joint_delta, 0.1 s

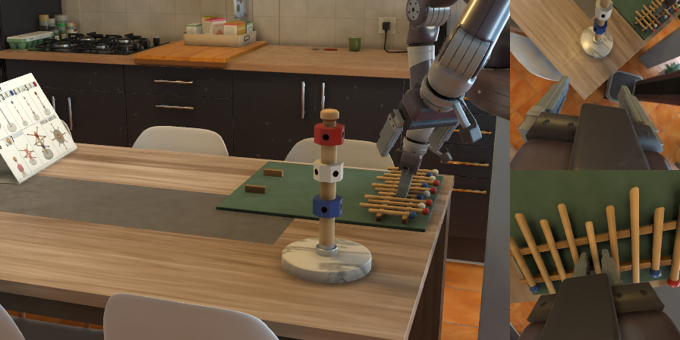R joints 80 49 66 74 -27 -20 -19, 140 -450 781, 17 -11 -98, -56 -83 -1, 26. L joints 19 20 40 83 -135 -58 44, 453 179 1099, 5 -62 -79, -100 -8 0, 94. Torso joints 845. Base. Camera 1072 1366 1445, -26 -92 -29, -96 27 -1

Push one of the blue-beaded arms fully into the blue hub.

R494518503479514498492474 L499500500500500500501500 B500500500
